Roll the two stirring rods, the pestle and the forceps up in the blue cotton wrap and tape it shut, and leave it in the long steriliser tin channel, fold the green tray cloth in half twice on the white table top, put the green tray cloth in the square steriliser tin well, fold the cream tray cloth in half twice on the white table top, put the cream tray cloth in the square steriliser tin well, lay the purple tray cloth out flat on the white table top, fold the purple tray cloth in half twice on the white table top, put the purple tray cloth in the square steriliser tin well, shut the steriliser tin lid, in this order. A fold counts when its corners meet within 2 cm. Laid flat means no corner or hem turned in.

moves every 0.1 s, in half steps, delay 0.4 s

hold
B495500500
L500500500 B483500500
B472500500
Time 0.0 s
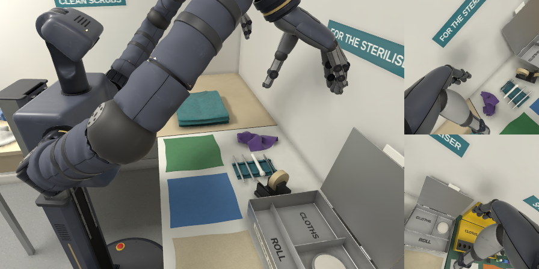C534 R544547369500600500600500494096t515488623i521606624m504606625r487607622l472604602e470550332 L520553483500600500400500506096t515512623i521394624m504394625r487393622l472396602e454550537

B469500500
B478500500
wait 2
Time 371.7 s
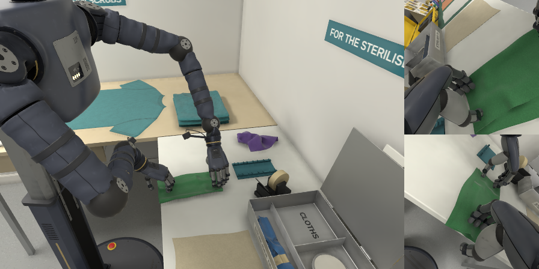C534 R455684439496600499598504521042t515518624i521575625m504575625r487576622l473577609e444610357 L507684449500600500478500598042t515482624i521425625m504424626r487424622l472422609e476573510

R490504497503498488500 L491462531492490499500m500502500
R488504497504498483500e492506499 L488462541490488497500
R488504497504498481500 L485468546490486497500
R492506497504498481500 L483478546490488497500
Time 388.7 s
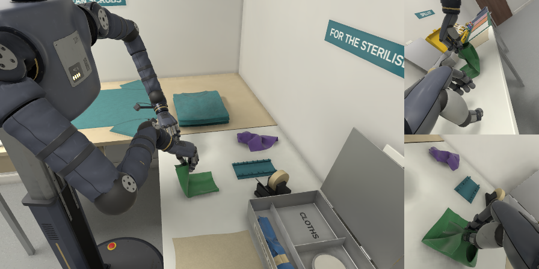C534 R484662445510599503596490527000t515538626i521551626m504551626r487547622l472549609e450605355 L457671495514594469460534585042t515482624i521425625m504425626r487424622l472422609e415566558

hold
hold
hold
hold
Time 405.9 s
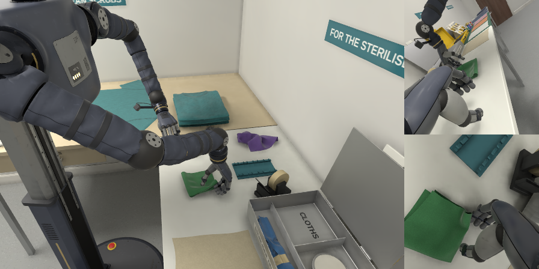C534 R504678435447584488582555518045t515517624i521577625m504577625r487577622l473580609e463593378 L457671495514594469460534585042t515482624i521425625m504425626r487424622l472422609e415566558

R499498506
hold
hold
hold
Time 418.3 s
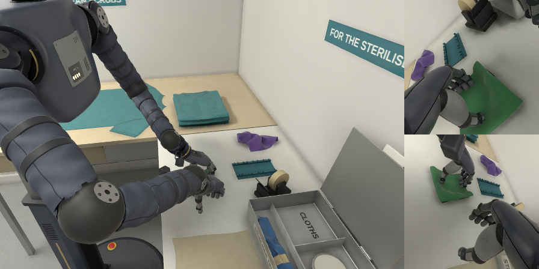C534 R499666404500600500542500591060t515509624i521584625m504584625r487585622l472587610e456579321 L495683450501600501402501480057t515489625i521417625m504417625r487417622l472414609e428615511

L498500498498522500500
L498500496500526500500
L498500498500528500500
L496500496500528500500
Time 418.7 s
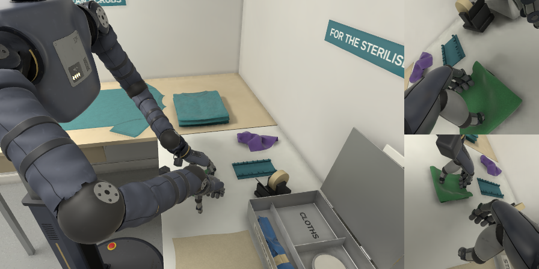C534 R499666404500600500542500591060t515509624i521584625m504584625r487585622l472587610e456579321 L495683449501600500401501485057t515489625i521417625m504417625r487417622l472414609e428614512

L496500498500526500500
L498500496500526500500
L498500498500528500500
L496500496498528500500e520480522
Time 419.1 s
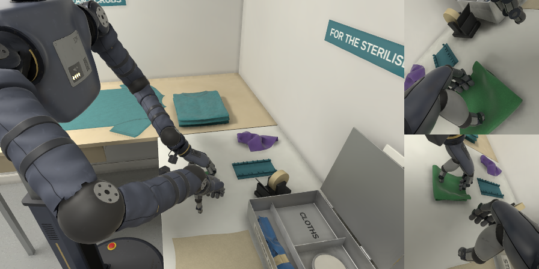C534 R499666404500600500542500591060t515509624i521584625m504584625r487585622l472587610e456579321 L494683449501600500400501505057t515489625i521417625m504417625r487417622l472414609e429612517

L496500498498528500500
L498500498500528500500
L498500496500526500500
L496500496500526502500
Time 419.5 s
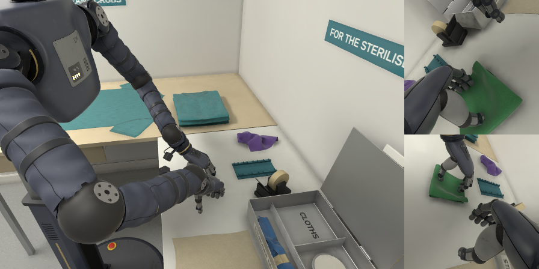C534 R499666404500600500542500591060t515509624i521584625m504584625r487585622l472587610e456579321 L494683448501600500403501526057t515489625i521417625m504417625r487417622l472414609e432608521

L496500498500528502500
L498500498498528500500
L498500498498526500500m500499500
L496500496500526500500
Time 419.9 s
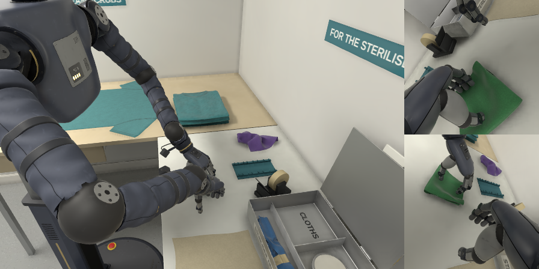C534 R499666404500600500542500591060t515509624i521584625m504584625r487585622l472587610e456579321 L493683447501600500411501545057t515489625i521417625m504417625r487417622l472414609e436604525

L495500494500528500500
L498500496500528500500
L498500498500526500500
L496500498500526502500
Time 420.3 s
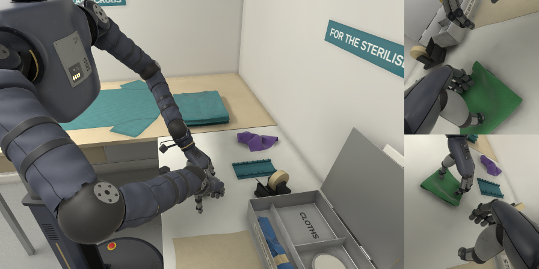C534 R499666404500600500542500591060t515509624i521584625m504584625r487585622l472587610e456579321 L492683447501600499422501563057t515489625i521417625m504417625r487417622l472414609e441600527

L496500496500528502500
L498500496500528500500
L498500496500528500500
L496500496500528500500m500500499
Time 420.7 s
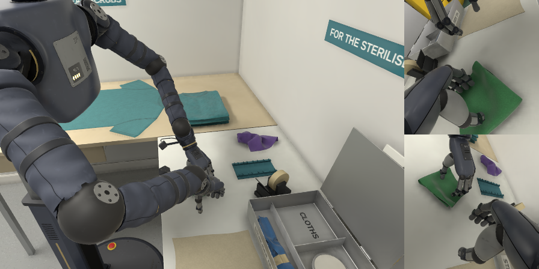C534 R499666404500600500542500591060t515509624i521584625m504584625r487585622l472587610e456579321 L491683446501600499437501578057t515489625i521417625m504417625r487417622l472414609e447595528

L496500496498526502500
L496500496498526502500
L498500496500528500500m500500501
L498500496502528500500
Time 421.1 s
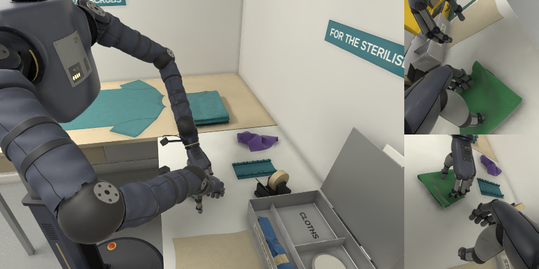C534 R499666404500600500542500591060t515509624i521584625m504584625r487585622l472587610e456579321 L491683445501600499455501590057t515489625i521417625m504417625r487417622l472414609e457587527

L498498496500526500500
L496500498500526502500
L496500498502524502500
L498500500502518500500
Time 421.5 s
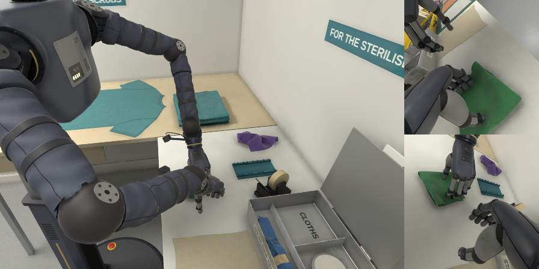C534 R499666404500600500542500591060t515509624i521584625m504584625r487585622l472587610e456579321 L490684445501600498475502597057t515489625i521417625m504417625r487417622l472414609e469577520

L496500500500512500500e510492481
L498500500
hold
hold
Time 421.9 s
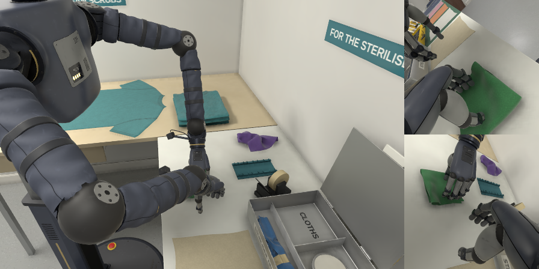C534 R499666404500600500542500591060t515509624i521584625m504584625r487585622l472587610e456579321 L489683444500600499493501600057t515489625i521417625m504417625r487417622l472414609e480567507

hold
R498500502500496500500t500502500i500499500r500499500l500498500 L500490498
R499500506500490500500t500501500m500499500l500500499 L500478498
R497500512500486500500t500501500 L500470502
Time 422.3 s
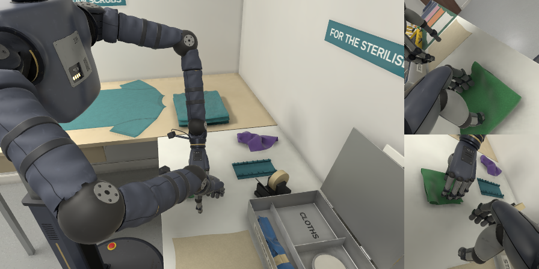C534 R499666404500600500542500591060t515509624i521584625m504584625r487585622l472587610e456579321 L489683444500600499497501600057t515489625i521417625m504417625r487417622l472414609e481566504

R493500515500482500500l500500499 L497468506
R492502523500478500500l500499500 L490472521496496500500
R493504529500474500500 L484480536492492499500
R490506535500472500500 L479486550492490499500
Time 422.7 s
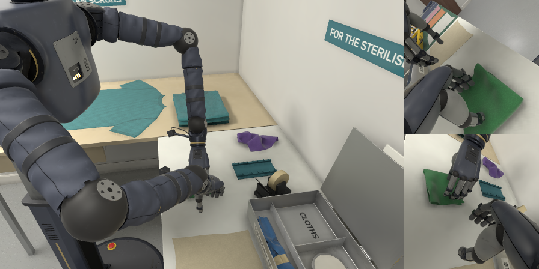C534 R499666405501600500538500593058t515510624i521583625m504584625r487584622l472586609e457578322 L489680444500600499497501600057t515489625i521417625m504417626r487417622l472414609e482564505

R488506537500472500500 L476490557490490499500
R488508537500472500500 L474490555490490499500
R488508535502472500500 L475490555490490499500
R488506535502472500500e510514537 L475490553490488499500
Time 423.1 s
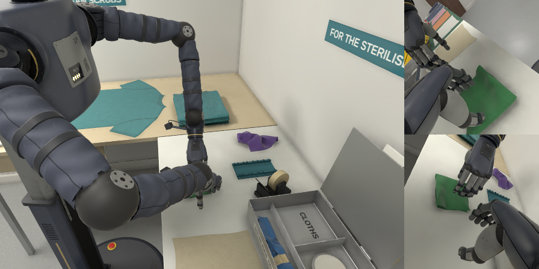C534 R497667410500600500521500598058t515510624i521583625m504583625r487584622l472586609e461578326 L487675449501600495493505600057t515489625i521417625m504417626r487417622l472414609e479561515

R488506535502472500500e512512541 L474492555490488499500
R486510544500474500500 L468494560488488499500e432506561
R485516550500474500500 L460496564488488497500e414514565
R485516554500476500500 L455498567488486497500e408514560
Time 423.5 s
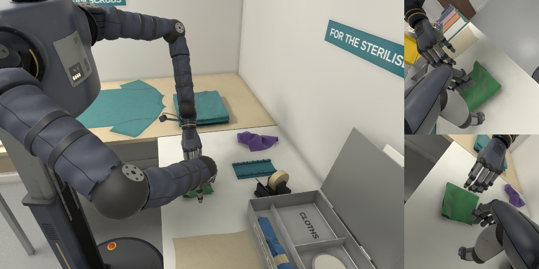C534 R495668418500600501499499600058t515510624i521583625m504583625r487584622l472585609e463581333 L482672462502599488485513598057t515489625i521417625m504417626r487417622l472414609e468561531

R485518554500478500500 L453500567487484495500
R485520552500476500500 L452502565487484495500
R485520550500478500500 L454500563487486495500
R488522543500482500500 L459500554490488497500
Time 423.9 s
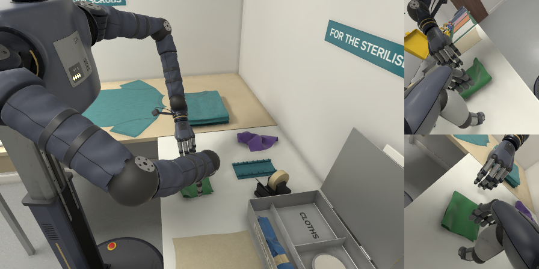C534 R492671428500600501479499598058t515510624i521583625m504583625r487584622l472585609e466585343 L474671475506598479476521595057t515489625i521417625m504417626r487417622l472414609e453562545

R491526533500486500500 L466502544492488499500
R496528517500492500500 L477502527496492498500
R498526504 L485500512498496500500
R500522498 L490500503500496500500
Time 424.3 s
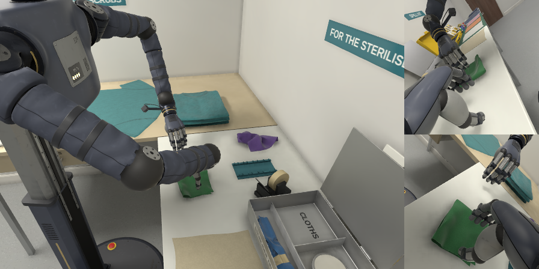C534 R489676440499600501462499593058t515510624i521583625m504583625r487584622l472585609e466589357 L464671489512595471466531589057t515489625i521417625m504417626r487417622l472414609e436563554

R500518498 L490500503
R500510500 L494500503
hold
hold
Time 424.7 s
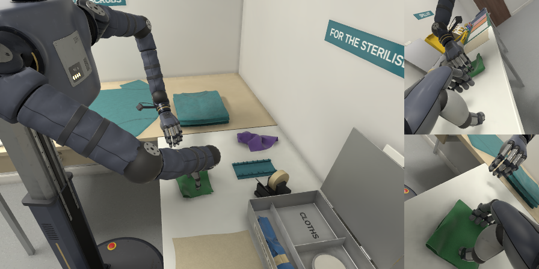C534 R488681443499600501458499591058t515510624i521583625m504583625r487584622l472585609e464593366 L460671494514594469462534586057t515489625i521417625m504417626r487417622l472414609e430562557

hold
hold
hold
R498500498500504500500
